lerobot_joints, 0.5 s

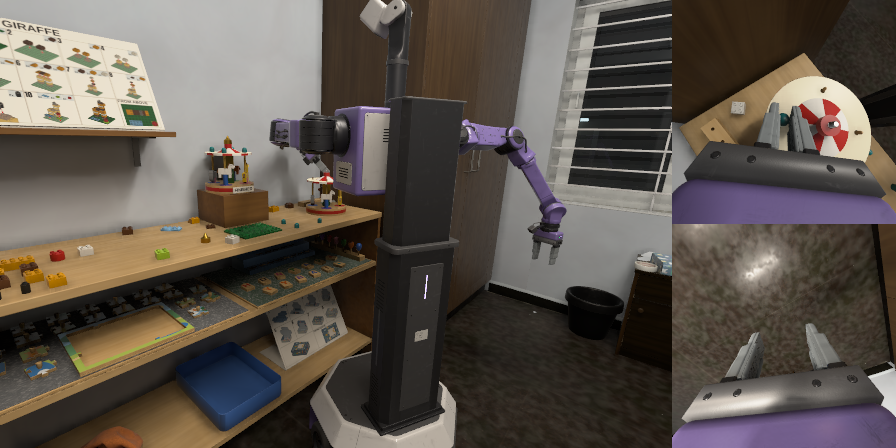R joints 144 84 -75 66 49 -41 -25, -15 -729 652, 0 0 -100, 100 7 0, 60. L joints 92 9 83 40 -13 -97 125, 613 -15 957, -24 -63 -74, -93 36 0, 16. Torso joints 707. Base. Camera -896 618 1120, 88 -40 -24, -41 -91 3
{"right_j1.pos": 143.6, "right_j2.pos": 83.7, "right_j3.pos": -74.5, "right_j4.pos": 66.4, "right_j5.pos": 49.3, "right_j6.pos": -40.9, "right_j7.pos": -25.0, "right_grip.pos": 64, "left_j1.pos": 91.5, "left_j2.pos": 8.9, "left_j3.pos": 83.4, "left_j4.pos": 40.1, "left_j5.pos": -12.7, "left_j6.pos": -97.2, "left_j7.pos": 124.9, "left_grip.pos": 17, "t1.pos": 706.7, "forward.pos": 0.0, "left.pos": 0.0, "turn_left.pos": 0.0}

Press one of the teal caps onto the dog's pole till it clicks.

{"right_j1.pos": 143.6, "right_j2.pos": 83.7, "right_j3.pos": -74.5, "right_j4.pos": 66.4, "right_j5.pos": 49.3, "right_j6.pos": -40.9, "right_j7.pos": -25.0, "right_grip.pos": 64, "left_j1.pos": 90.9, "left_j2.pos": 8.7, "left_j3.pos": 83.1, "left_j4.pos": 39.7, "left_j5.pos": -13.0, "left_j6.pos": -96.7, "left_j7.pos": 124.1, "left_grip.pos": 0, "t1.pos": 706.7, "forward.pos": 0.0, "left.pos": 0.0, "turn_left.pos": 0.0}
